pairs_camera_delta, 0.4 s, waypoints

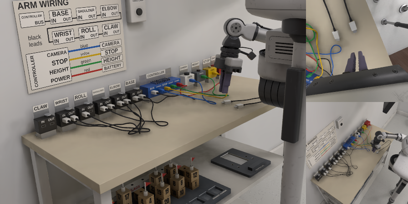R 258 -46 1317, -12 96 24, 36 27 -89, 10. Base. Camera 460, -6 -95 -31

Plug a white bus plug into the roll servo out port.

position x=+65 y=+12 z=+23 rotation rx=-0.8 ry=-5.8 rz=-1.5 grip=+1 | base forward=+0 left=+0 turn_left=+0.0
